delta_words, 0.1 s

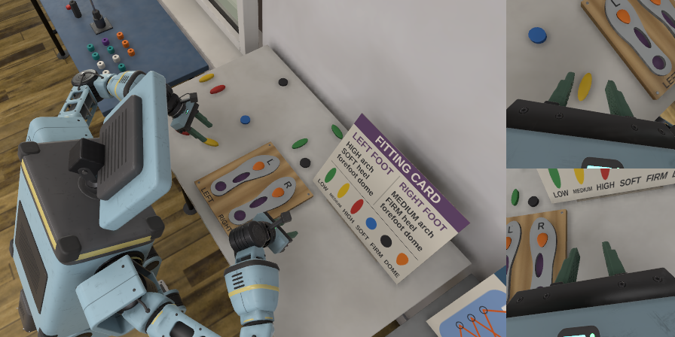R 72 1125 486, 53 73 43, 63 0 -78, 39. L -195 1164 870, 64 75 -16, -26 1 -97, 53. Base. Camera 1237, -2 85 52, 100 3 0

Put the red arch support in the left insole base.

R right 0 tipaway 0 L left 47 down 1 away 28 cw 6 B500500500
